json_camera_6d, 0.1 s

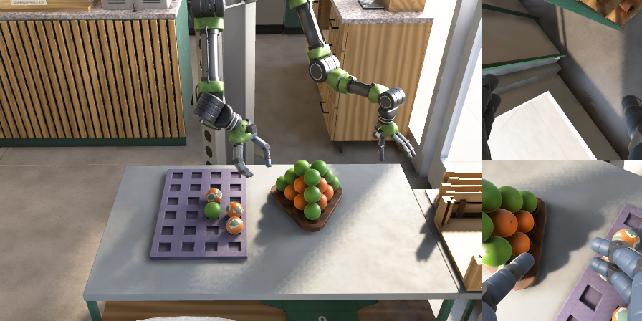R 52 21 1438, 41 91 4, -78 38 -50, 60, tips 0 -39 146, 12 39 147, -12 38 146. L 609 -17 1848, 36 92 12, -50 8 86, 126, tips 0 75 145, 12 -74 147, -12 -74 147. Camera 1781, -1 -81 -59
{"right": {"position": [0.052, 0.021, 1.438], "rotation": [0.466, -0.175, -0.867, -0.782, 0.377, -0.496], "gripper": 0.060, "thumb": [0.000, -0.039, 0.146], "index": [0.012, 0.039, 0.147], "middle": [-0.012, 0.038, 0.146]}, "left": {"position": [0.609, -0.017, 1.848], "rotation": [-0.786, 0.371, -0.494, -0.502, 0.082, 0.861], "gripper": 0.126, "thumb": [0.000, 0.075, 0.145], "index": [0.012, -0.074, 0.147], "middle": [-0.012, -0.074, 0.147]}}

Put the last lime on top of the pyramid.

{"right": {"position": [-0.009, 0.052, 1.435], "rotation": [0.465, -0.174, -0.868, -0.811, 0.309, -0.497], "gripper": 0.061, "thumb": [0.000, -0.039, 0.146], "index": [0.012, 0.039, 0.147], "middle": [-0.012, 0.038, 0.146]}, "left": {"position": [0.609, -0.017, 1.848], "rotation": [-0.786, 0.372, -0.494, -0.502, 0.082, 0.861], "gripper": 0.126, "thumb": [0.000, 0.075, 0.145], "index": [0.012, -0.074, 0.147], "middle": [-0.012, -0.074, 0.147]}}
